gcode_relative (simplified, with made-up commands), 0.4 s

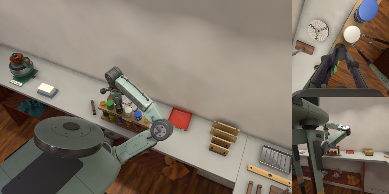R 525 162 213, 0 0 -100, -72 -70 0, 26. Base. Camera -24 -518 1405, 46 39 -80, 64 -77 -1

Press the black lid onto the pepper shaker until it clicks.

G91 G1 X-0.5 Y-0.1 Z-18.5 A0.0 B0.0 C0.0 S26.5
